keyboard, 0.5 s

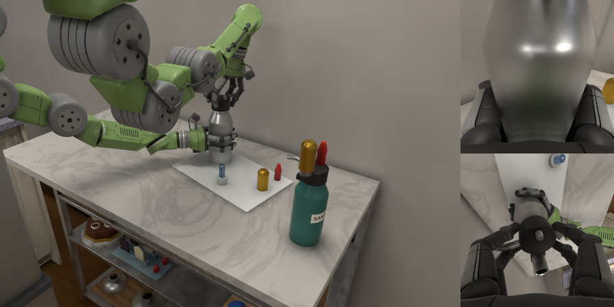R -19 418 1084, -27 96 0, -70 -20 -69, 51, tips 19 -34 146, 18 33 146, -18 33 146, -18 -33 146. L 21 547 1092, 98 0 19, 19 0 -98, 30, tips 19 27 144, 18 -19 142, -18 -20 142, -18 19 142. Base. Camera 1556, 1 49 87, 100 -2 0

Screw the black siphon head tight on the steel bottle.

R> r1 l2 z6 thumb 0 0 1 index 0 2 0 middle 0 1 1 ring 0 -1 0 L> x15 thumb 0 -1 -1
